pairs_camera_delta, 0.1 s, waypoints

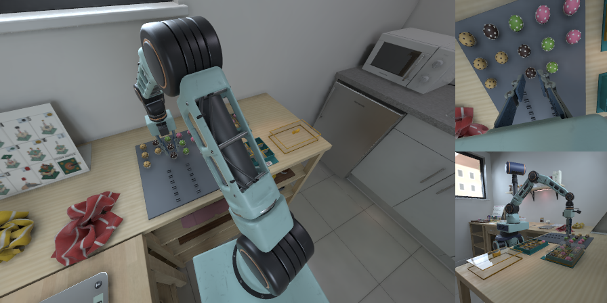R -252 -11 751, 1 65 76, 90 -34 28, 34. Base. Camera 626, 0 -66 -75

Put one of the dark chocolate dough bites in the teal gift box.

position x=+0 y=+2 z=+3 rotation rx=+0.0 ry=+0.1 rz=+0.0 | base forward=+0 left=+0 turn_left=+0.0
